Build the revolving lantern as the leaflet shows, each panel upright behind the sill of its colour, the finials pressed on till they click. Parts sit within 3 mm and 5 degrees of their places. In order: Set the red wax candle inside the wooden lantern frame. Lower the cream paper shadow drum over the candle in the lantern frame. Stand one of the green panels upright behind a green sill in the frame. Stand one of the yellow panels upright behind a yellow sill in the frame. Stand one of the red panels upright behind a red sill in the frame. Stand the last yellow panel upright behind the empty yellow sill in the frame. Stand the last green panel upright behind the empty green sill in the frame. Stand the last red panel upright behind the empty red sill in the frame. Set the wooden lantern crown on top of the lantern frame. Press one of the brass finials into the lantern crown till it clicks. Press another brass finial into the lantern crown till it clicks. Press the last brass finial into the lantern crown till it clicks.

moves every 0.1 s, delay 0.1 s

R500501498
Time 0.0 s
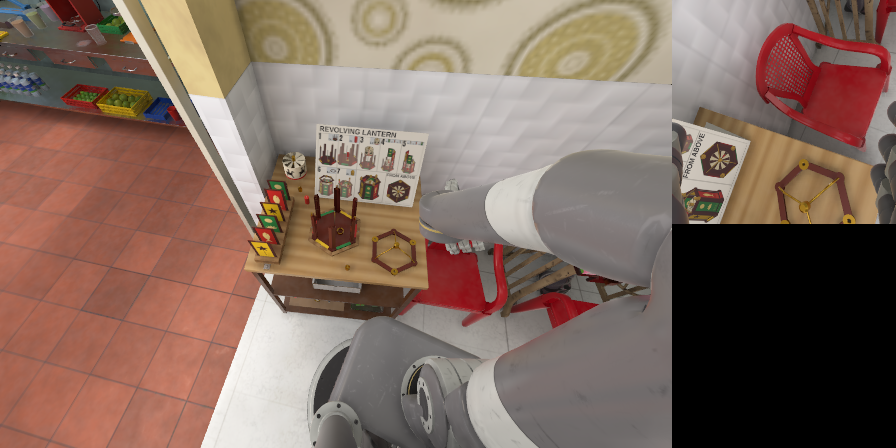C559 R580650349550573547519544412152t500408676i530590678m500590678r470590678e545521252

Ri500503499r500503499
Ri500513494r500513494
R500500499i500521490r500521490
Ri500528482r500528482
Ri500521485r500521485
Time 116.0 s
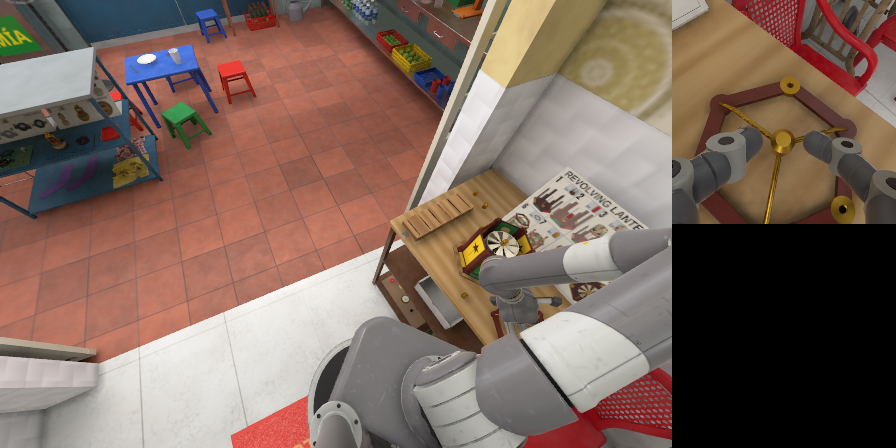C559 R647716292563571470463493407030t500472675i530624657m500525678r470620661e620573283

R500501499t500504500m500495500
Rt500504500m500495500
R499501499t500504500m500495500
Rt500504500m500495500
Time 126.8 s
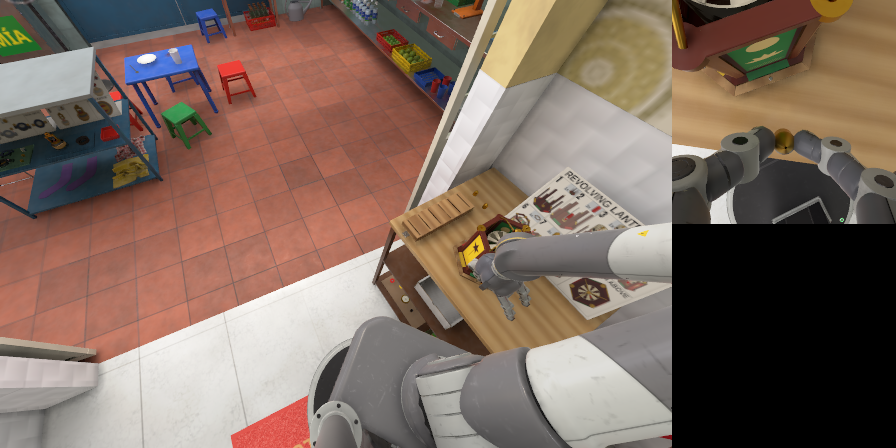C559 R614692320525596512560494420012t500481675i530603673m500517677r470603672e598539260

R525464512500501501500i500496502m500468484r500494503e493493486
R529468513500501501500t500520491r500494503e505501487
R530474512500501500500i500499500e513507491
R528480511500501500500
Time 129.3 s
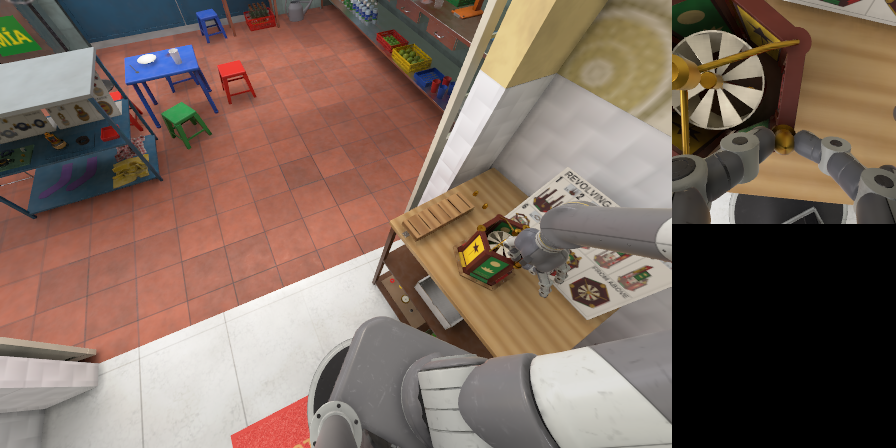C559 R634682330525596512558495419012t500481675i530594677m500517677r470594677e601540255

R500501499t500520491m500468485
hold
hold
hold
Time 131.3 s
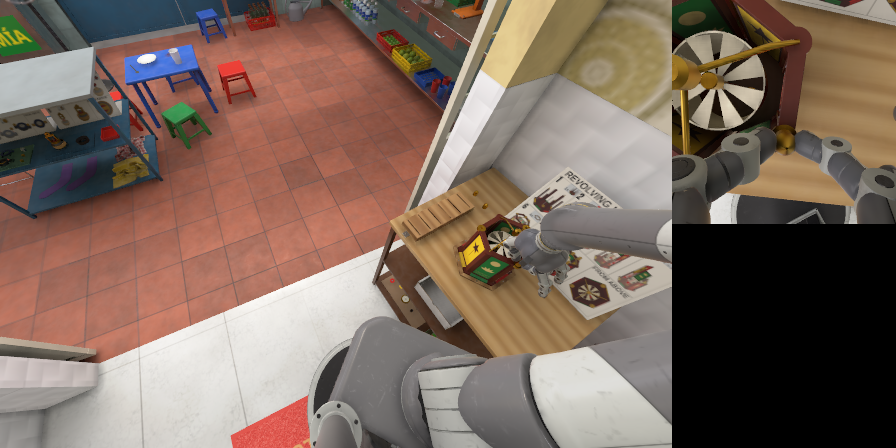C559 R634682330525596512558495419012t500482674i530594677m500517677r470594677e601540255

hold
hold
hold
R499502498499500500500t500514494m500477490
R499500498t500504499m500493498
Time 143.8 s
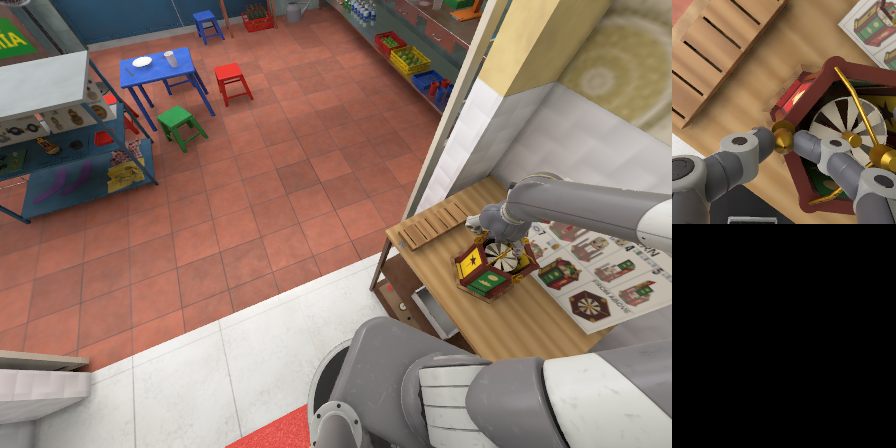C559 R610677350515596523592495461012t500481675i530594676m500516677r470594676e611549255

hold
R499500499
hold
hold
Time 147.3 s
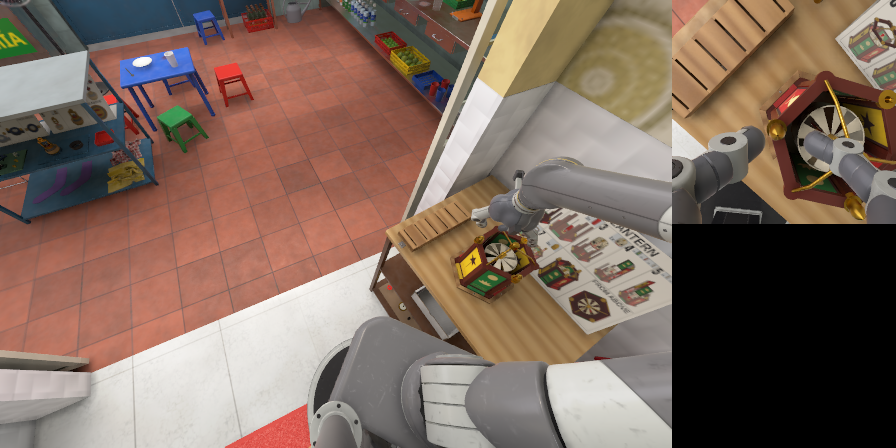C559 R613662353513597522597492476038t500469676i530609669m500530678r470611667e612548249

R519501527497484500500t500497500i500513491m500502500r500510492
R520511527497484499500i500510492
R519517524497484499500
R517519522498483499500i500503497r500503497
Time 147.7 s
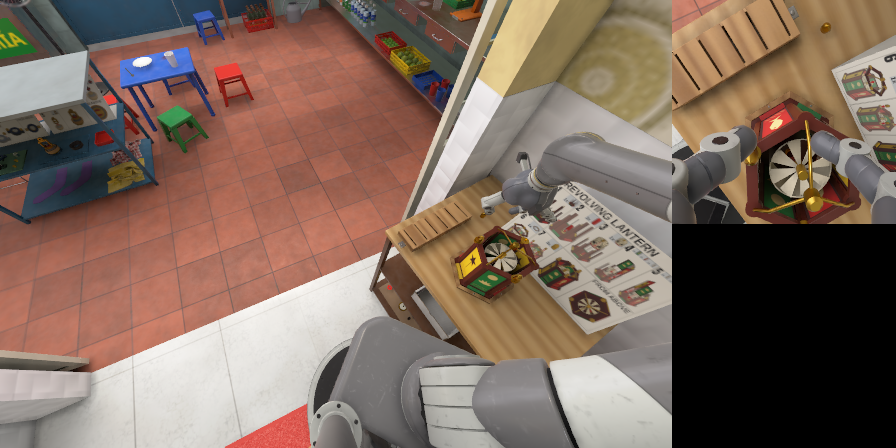C559 R622665366507598519600492504044t500465676i530622660m500532678r470622660e622562257

R516521521498483499500i500504496
R515523520498484499500
R514524520499484500500r500504496
R514523519499484500500i500503497
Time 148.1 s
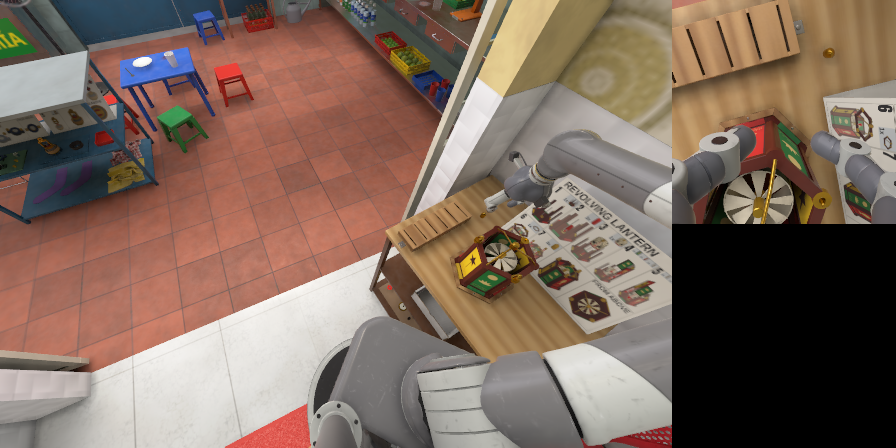C559 R629673375503598517596492527044t500465676i530622660m500533678r470622660e629577266

R515524519499484499500
R515525520500483499500
R515527520500483500500
R516528520500484500500i500503497
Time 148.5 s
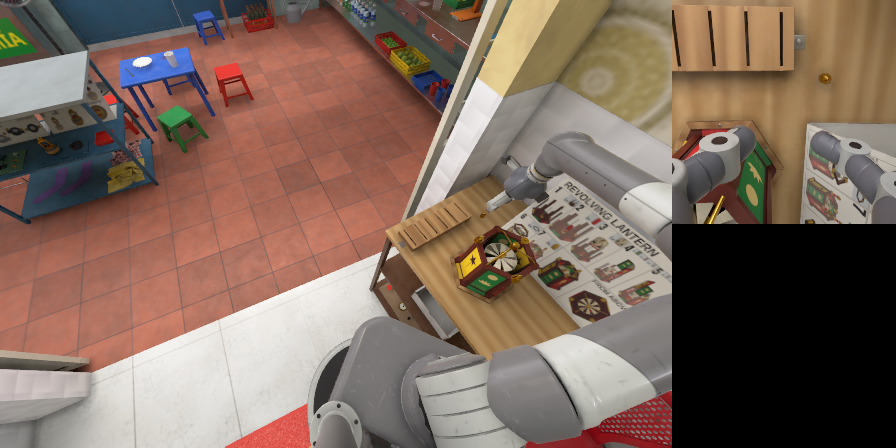C559 R636685385497599515584494555044t500465676i530621661m500533678r470622659e632593276

R516530521500484500500
R517533522500484499500
R517537522500486499500i500503497
R515539521501489499500
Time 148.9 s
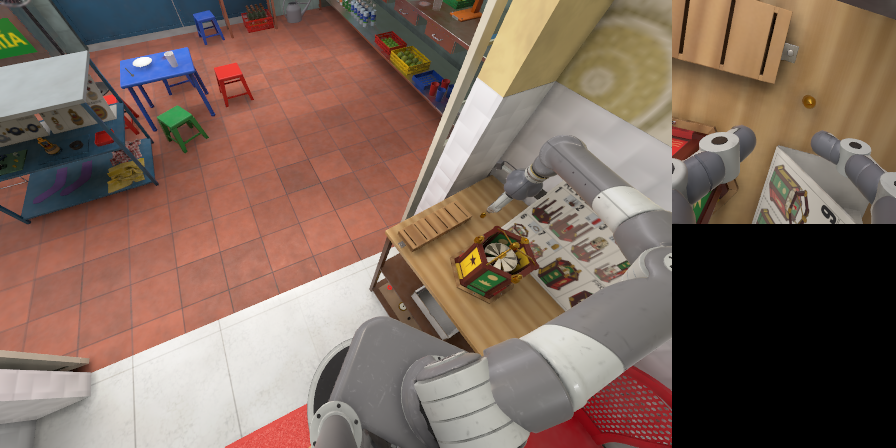C559 R643698394493599513570496572044t500465676i530619662m500533678r470622659e629611289

R511538515501494499500i500503497
R507534509i500506495
R503526504
R500518500
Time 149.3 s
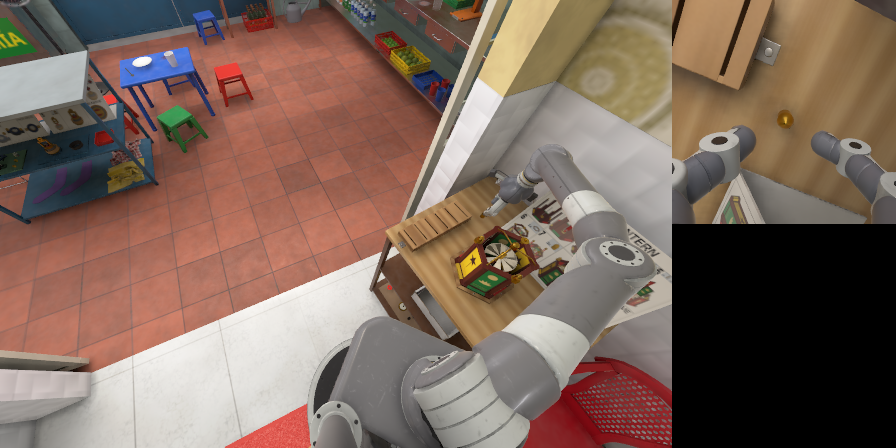C559 R648716401492599512563496577044t500465676i530621660m500533678r470622659e623623298

R499508498
hold
hold
hold
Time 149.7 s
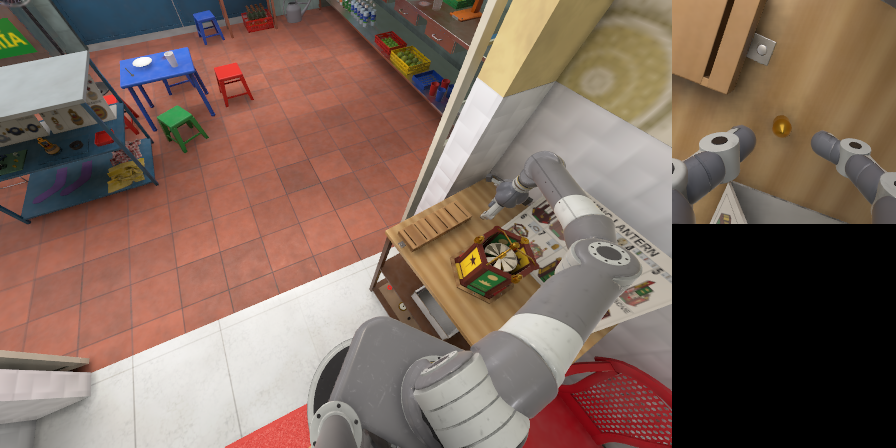C559 R648718401493599512564495577044t500465676i530624657m500533678r470622659e624624297

R499504499t500504500m500496500r500503497
R498508499t500505500
R497511499m500495500
R498511499t500505500m500496500r500503497
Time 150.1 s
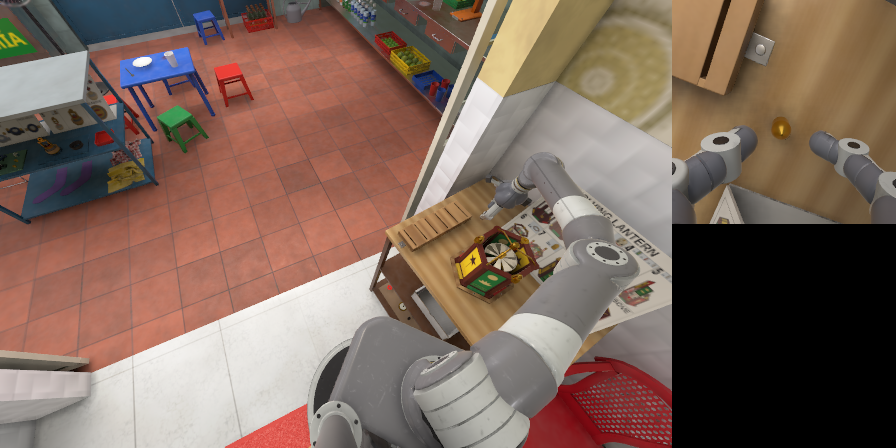C559 R648720401493599512564495577038t500468676i530624657m500530678r470621660e623626298

R498511499t500504500m500496500
R498509499t500504500m500496500
R498505498t500504500m500496500
R499503498t500504500m500496500
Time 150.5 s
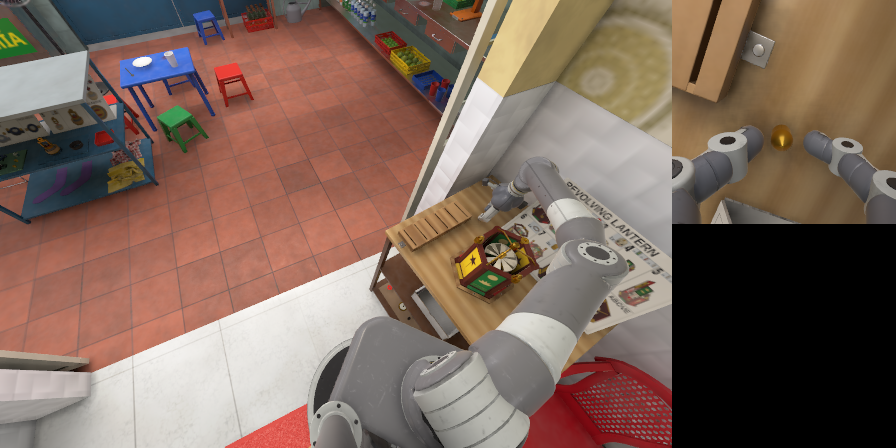C559 R648725401493599512564495577029t500473676i530624657m500525678r470621661e622628299

R499501498t500504500m500496500
Rt500504500m500496500
Rt500504500m500496500
Rt500504500m500496500
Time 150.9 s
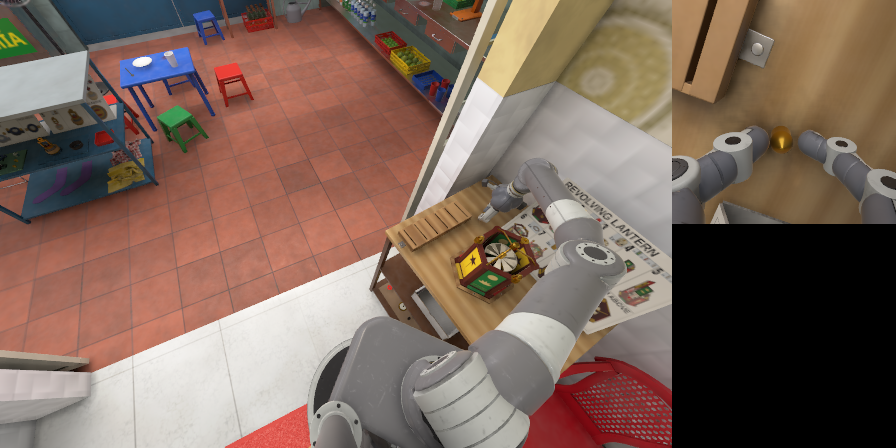C559 R648725401493599512564495577021t500477676i530624657m500521678r470621661e622628299

Rt500504500m500496500
R498498498t500499500m500495500
R498493498t500506498i500499501m500489496r500503498
R499486498t500514494i500495504m500478490r500499501
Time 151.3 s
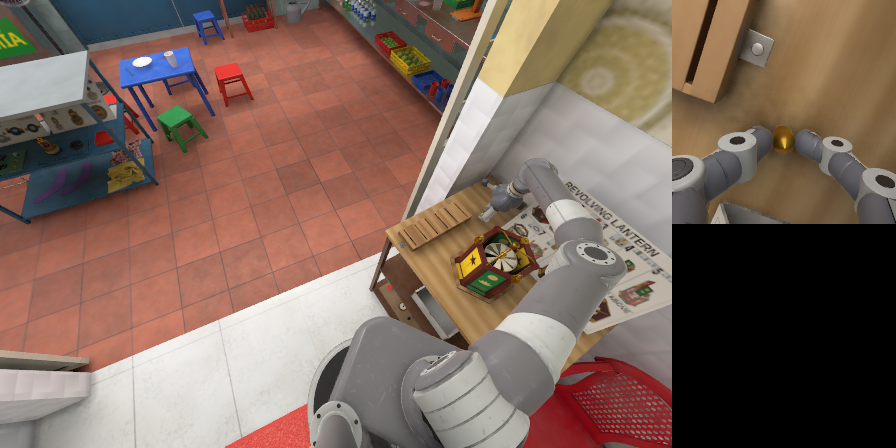C559 R648725401493599512564495577016t500478676i530624657m500518678r470621661e622628299

R499475498t500522490i500491507m500470484r500495504
R498466498i500492507r500492506
R498457497t500521491i500492506m500470485r500492506
R499451495i500492506r500492506
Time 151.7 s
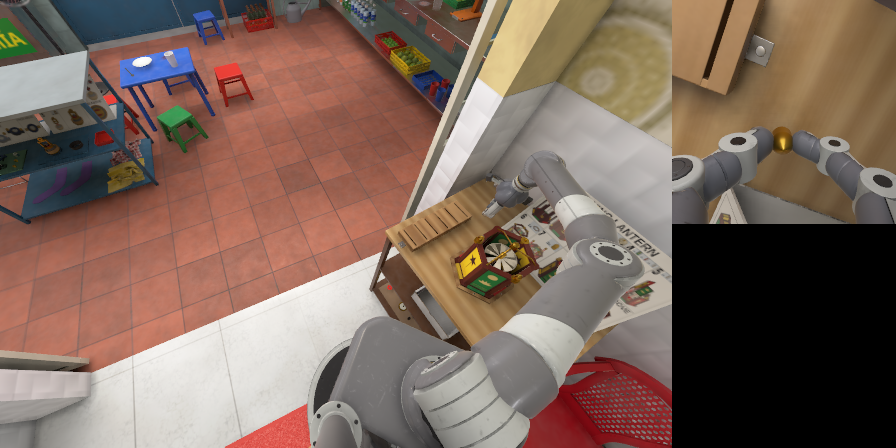C559 R648713401493599513564495577012t500480675i530617664m500516677r470615665e625619296

R499449494i500492505r500492505
R499449492i500492505r500492505
R498450490i500492505e497483501
R498450487i500492505r500493504e498485499
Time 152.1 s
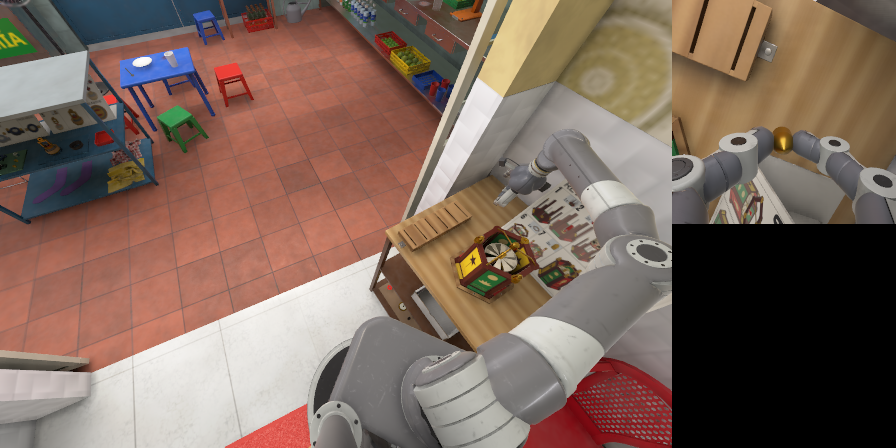C559 R648688398494599513564494577012t500480675i530606671m500516677r470606671e628606290

R498451483e498481497
R499453479500501501500e499479494
R499457473500505501500r500496502
R499461468499510501500
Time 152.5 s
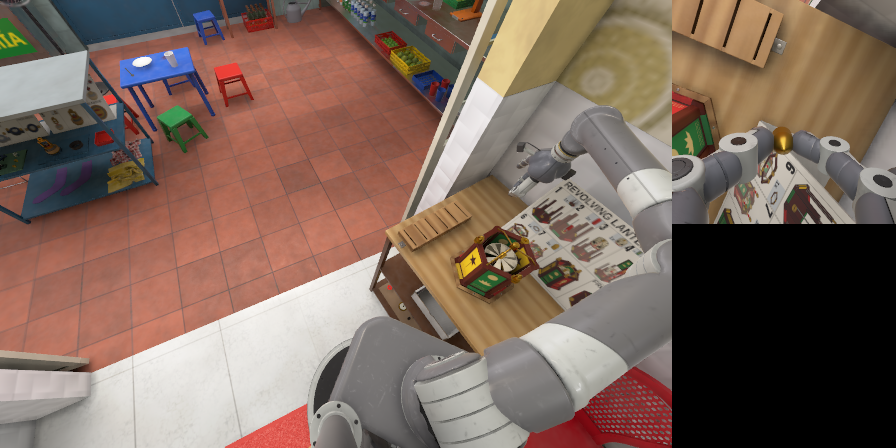C559 R647670390494599514565494575012t500480675i530600674m500516677r470601674e631593279

R498468462499515501500
R498477459499517500500r500498501
R498487458499517500500
R498495459500517501500
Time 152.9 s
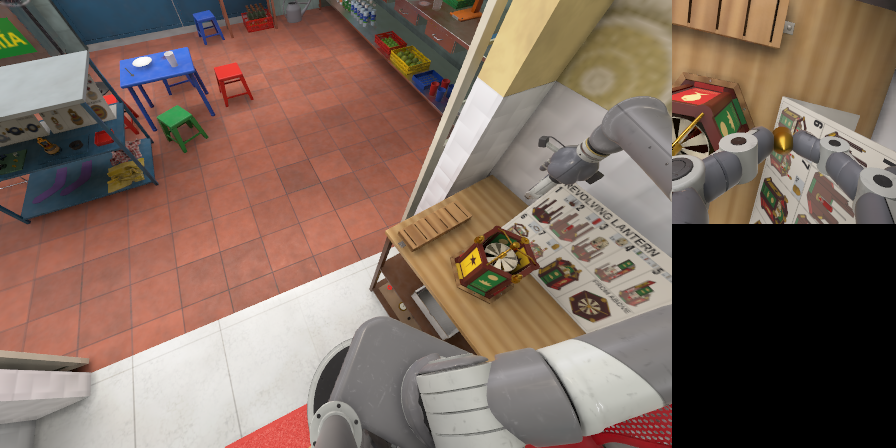C559 R647657374498599514581494559012t500480675i530600675m500516677r470598675e631579261

R499502459500518501500
R499509460500518501500
R498521466500517501500e502501484
R498532473500516501500
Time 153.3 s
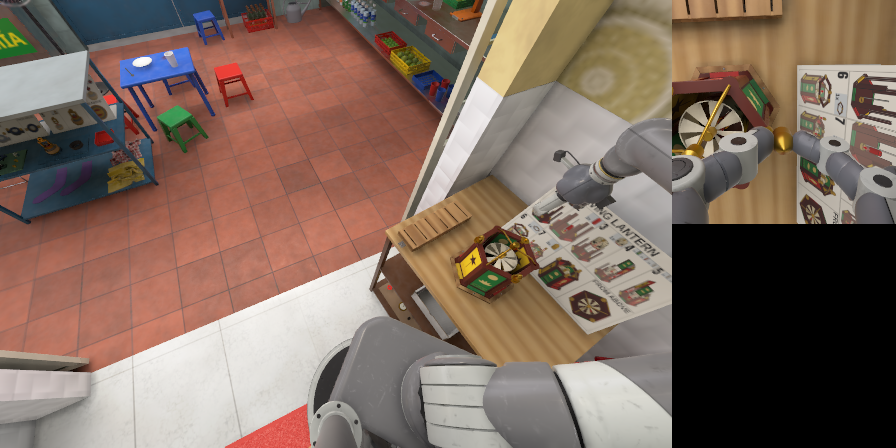C559 R647659357501599515594494535012t500480675i530600675m500516677r470598675e630572246

R499537482500514501500
R499536490500512500500
R498528496501507500500
R498519499501503500500
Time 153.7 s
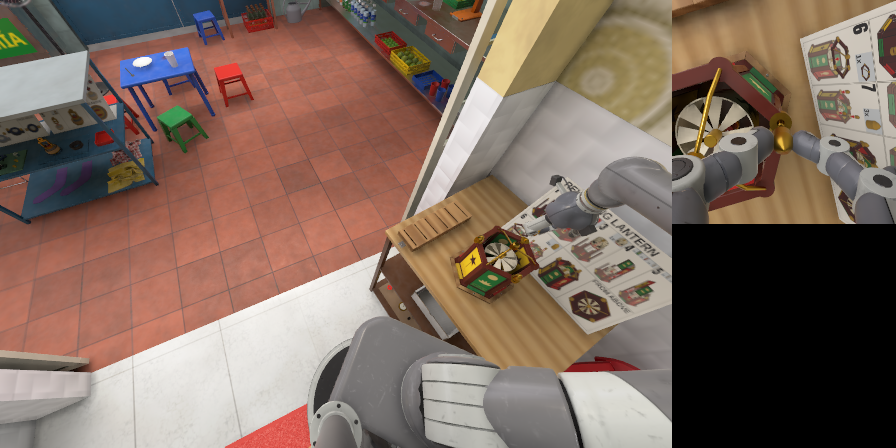C559 R647675351503599515599495515012t500480675i530600675m500516677r470598676e631575244

R499510498
hold
R498500499
hold
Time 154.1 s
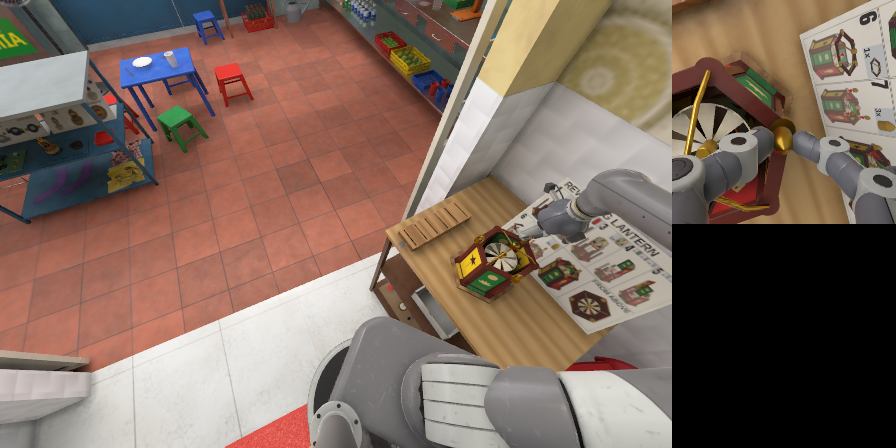C559 R647679350503599515599494514012t500480675i530600675m500516677r470598676e632576244

hold
R500501500
R501503500
R501504500
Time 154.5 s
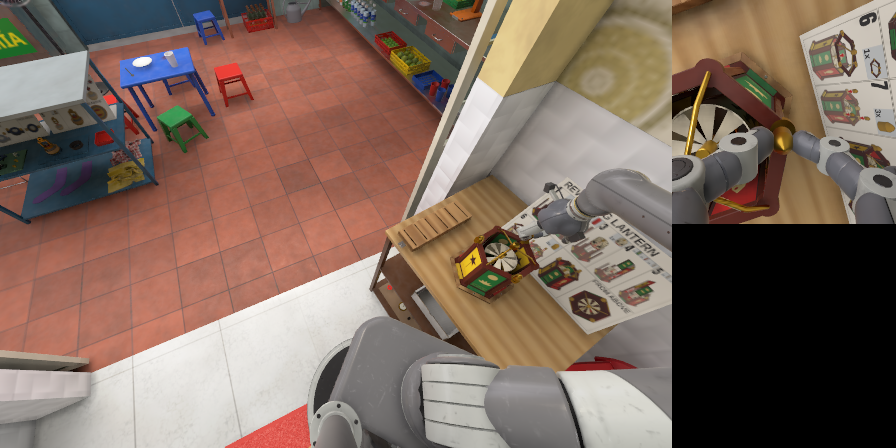C559 R647679351503599515599494514012t500480675i530600675m500516677r470598676e632577245

R500504499
R499504499
R499505499
R499506499
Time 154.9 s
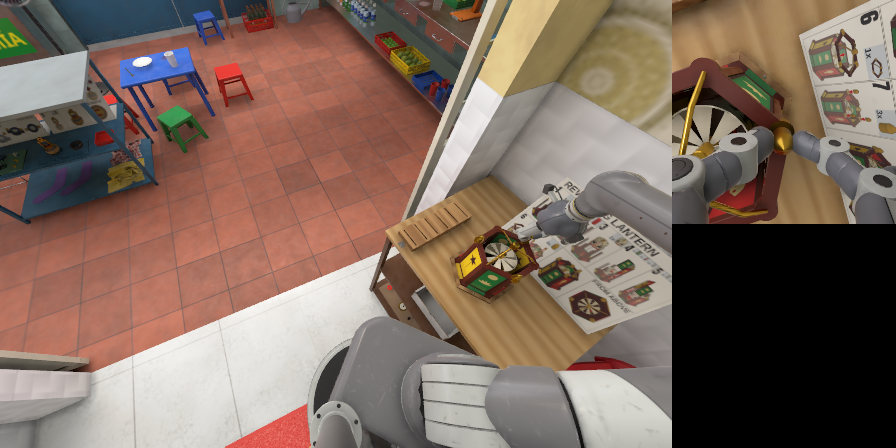C559 R648681351503599515599495514012t500480675i530600675m500516677r470598676e632577245

R499506500
R499504499
R499506499
R499507499
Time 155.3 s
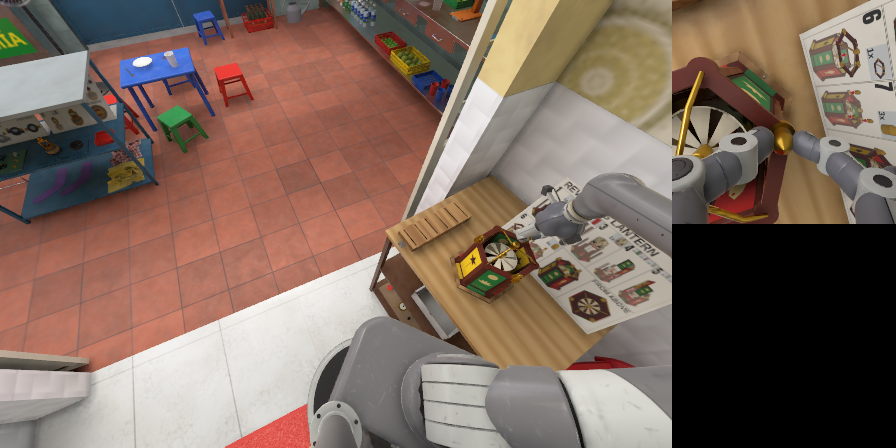C559 R648682351504599515599494514012t500481675i530600675m500516677r470598676e633578245

R499508499
R499510499
R499511499
R499511499
R500513500
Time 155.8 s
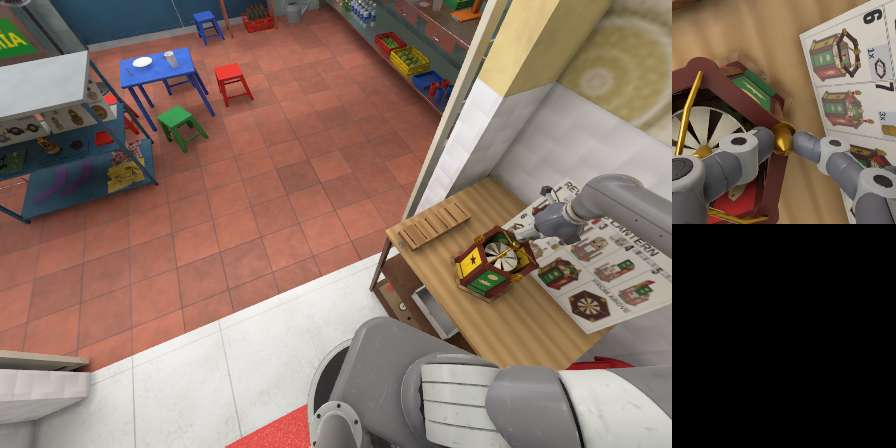C559 R648683351504599516599494514012t500481674i530600675m500516677r470598676e633578246

R499501500500500500500
hold
hold
hold
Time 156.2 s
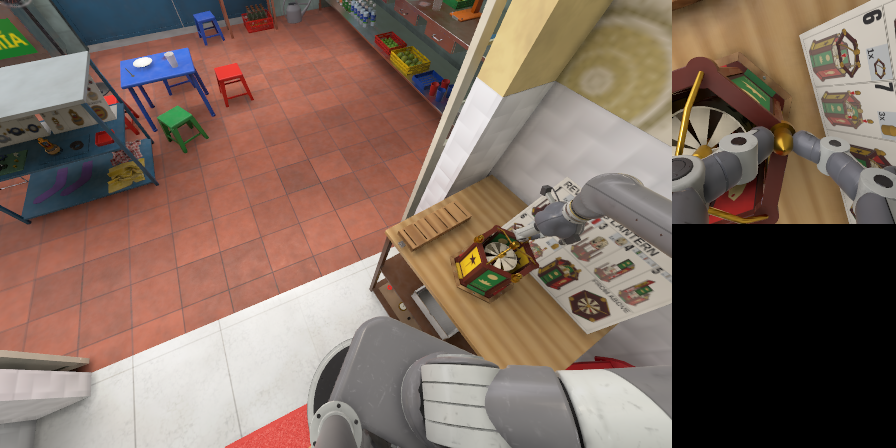C559 R647682351504599516599494514012t500481675i530600675m500516677r470598676e632578246

hold
hold
R500502500t500517493m500474488r500499500
R500500500t500507498m500489496
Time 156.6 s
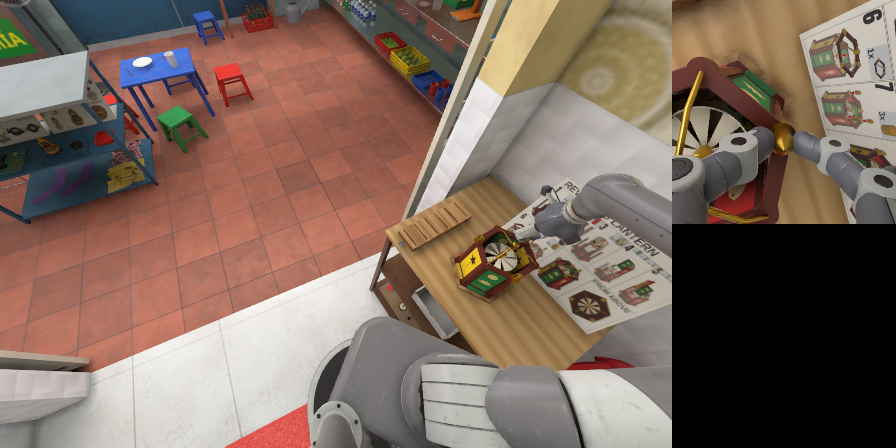C559 R648682351504599516599494514012t500480675i530600675m500516677r470597676e633578245

R499495500t500499500m500501500r500501500
R499487500500500500500t500498500m500502500r500501500
R499475499t500498499m500503499
R497466496501501500500t500496500m500504500
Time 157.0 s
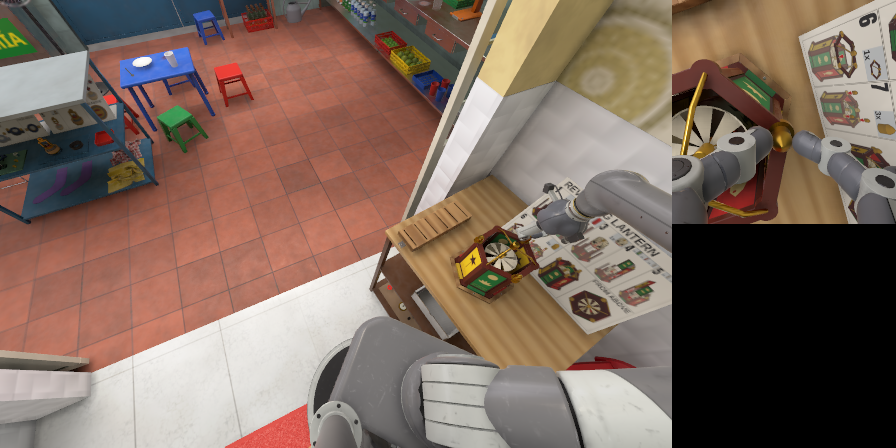C559 R647676351504599515599494514016t500479675i530600675m500518677r470598676e631574244

R489461490504502501500t500487501i500512493m500513501r500513492
R482459484506503502500t500479501i500518488m500521501r500520487
R475463477507504502500t500473501i500517488m500528501r500520487e488483473
R469469473507504502500t500478500i500511492m500522500r500515489e486485468
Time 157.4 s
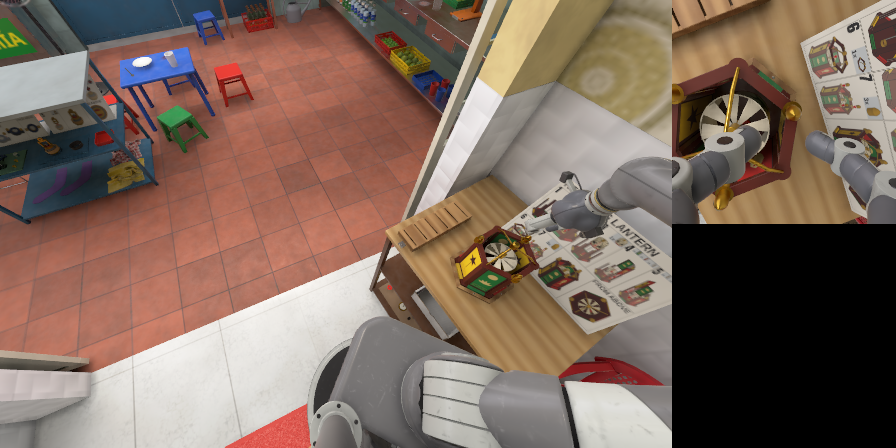C559 R641659345503597523599494509051t500462676i530613667m500536678r470614665e624564231

R466475470508504502500i500509492m500514500r500509493
R464479469508504503500i500506495r500506495
R463482467508504504500i500507494
R463485467507504504500r500502498
